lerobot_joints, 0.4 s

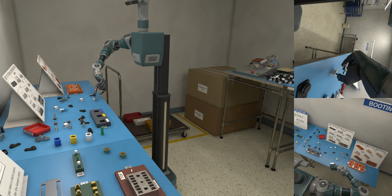R joints 60 74 -99 123 -45 27 26, 358 -91 950, 57 54 -62, -69 73 0, 16, tips 15 25 124, 15 69 125, 6 44 74, -10 41 66, -21 39 59. Torso joints 792. Base. Camera 652 1424 1389, -39 -87 -30, -92 40 1
{"j1.pos": 59.7, "j2.pos": 74.4, "j3.pos": -98.9, "j4.pos": 123.1, "j5.pos": -45.3, "j6.pos": 27.4, "j7.pos": 25.7, "grip.pos": 17, "thumb_x.pos": 15.0, "thumb_y.pos": 24.9, "thumb_z.pos": 124.5, "index_x.pos": 15.3, "index_y.pos": 68.8, "index_z.pos": 125.4, "middle_x.pos": 6.4, "middle_y.pos": 43.7, "middle_z.pos": 74.4, "ring_x.pos": -9.9, "ring_y.pos": 40.5, "ring_z.pos": 65.7, "little_x.pos": -21.3, "little_y.pos": 38.9, "little_z.pos": 59.5, "t1.pos": 792.5, "forward.pos": 0.0, "left.pos": 0.0, "turn_left.pos": 0.0}

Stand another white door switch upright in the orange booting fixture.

{"j1.pos": 76.1, "j2.pos": 56.6, "j3.pos": -101.5, "j4.pos": 109.6, "j5.pos": -55.3, "j6.pos": 63.6, "j7.pos": 42.3, "grip.pos": 17, "thumb_x.pos": 15.1, "thumb_y.pos": 24.7, "thumb_z.pos": 124.5, "index_x.pos": 15.2, "index_y.pos": 67.7, "index_z.pos": 125.4, "middle_x.pos": 6.3, "middle_y.pos": 43.8, "middle_z.pos": 74.6, "ring_x.pos": -9.9, "ring_y.pos": 40.6, "ring_z.pos": 65.1, "little_x.pos": -21.4, "little_y.pos": 39.3, "little_z.pos": 59.1, "t1.pos": 792.4, "forward.pos": 0.2, "left.pos": 0.2, "turn_left.pos": 0.0}
